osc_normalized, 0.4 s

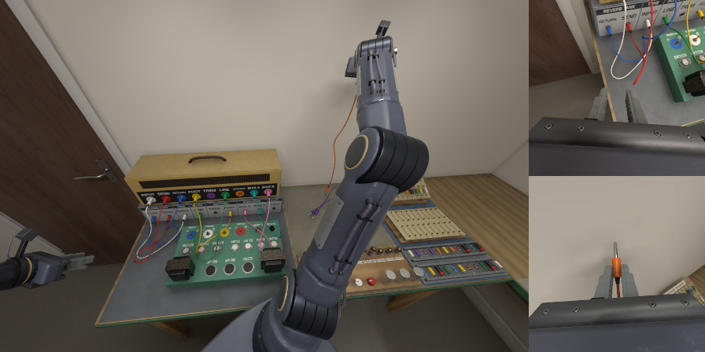R 356 -778 618, 41 -84 -36, -90 -44 0, 13. L 588 219 205, 36 -49 -80, -81 -59 0, 28. Base. Head -40 41. Camera 37 -55 760, 58 -48 -66, -64 -77 0

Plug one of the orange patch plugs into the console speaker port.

[0.000, 0.000, 0.000, 0.000, 0.000, 0.000, 1.00, 0.000, 0.000, 0.000, 0.000, 0.000, 0.000, 0.50, 0.000, 0.000, 0.000, 0.000, 0.000]
